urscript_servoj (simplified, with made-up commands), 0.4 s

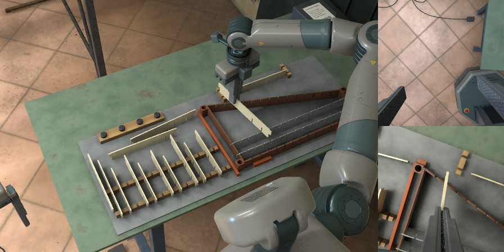R joints 121 59 -123 105 -76 81 41, 568 -400 111, 0 0 -100, -2 -100 0, 2. L joints 129 61 -109 112 -67 97 -130, 505 364 239, 0 0 -100, 0 -100 0, 128. Torso joints 630. Base. Camera -139 324 1257, 49 -38 -79, -61 -79 0
right: servoj([2.1145, 1.0255, -2.1422, 1.8302, -1.3350, 1.4138, 0.7232])
right: rq_move(251)
left: servoj([2.2462, 1.0561, -1.9086, 1.9515, -1.1780, 1.6923, -2.2772])
left: rq_move(0)
set_torso([0.630])
set_base([0.000, 0.000, 0.0000])

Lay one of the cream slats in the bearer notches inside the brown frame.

right: servoj([2.0759, 0.9949, -2.1622, 1.9097, -1.3709, 1.3349, 1.0155])
right: rq_move(255)
left: servoj([2.2459, 1.0570, -1.9088, 1.9528, -1.1785, 1.6916, -2.2768])
set_base([0.000, 0.000, 0.0005])
